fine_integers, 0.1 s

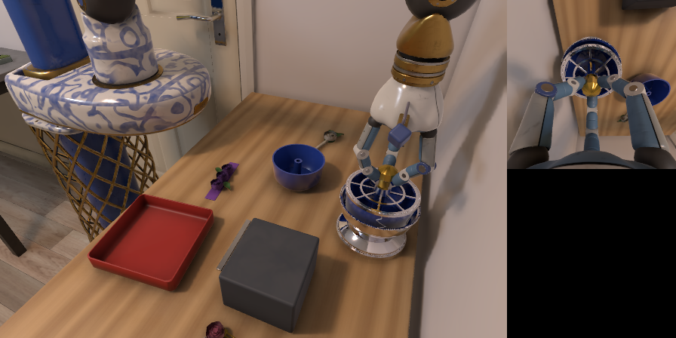R 657 -95 943, 0 0 -100, -85 52 0, 21, tips 0 -19 146, 17 9 146, -15 10 146. Base. Camera 643 -525 1256, -35 70 -62, 90 43 -3
65681,-9491,94350,-15402,27376,70,2145,0,-1920,14604,1713,871,14613,-1482,980,14573,0,0,0

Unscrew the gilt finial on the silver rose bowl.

65694,-9485,94408,-12724,28763,189,861,0,-2020,14604,1813,871,14612,-1582,979,14573,18,-4,0
